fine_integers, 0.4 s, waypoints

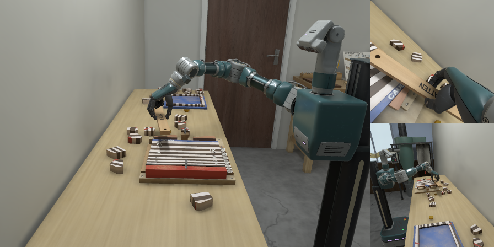R 628 -152 945, 0 0 -100, 99 15 0, 31, tips 15 23 124, 23 69 125, 7 69 126, -10 43 55, -22 42 50. Base. Camera 553 1051 1316, -2 -95 -32, -100 1 3
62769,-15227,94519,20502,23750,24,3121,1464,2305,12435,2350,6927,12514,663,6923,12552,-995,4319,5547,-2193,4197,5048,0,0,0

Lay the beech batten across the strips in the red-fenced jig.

53784,-2592,94228,22032,22397,-72,1687,1581,3666,12151,2307,6212,12345,556,6096,12251,-1027,4261,5567,-2136,4155,5065,2,114,6
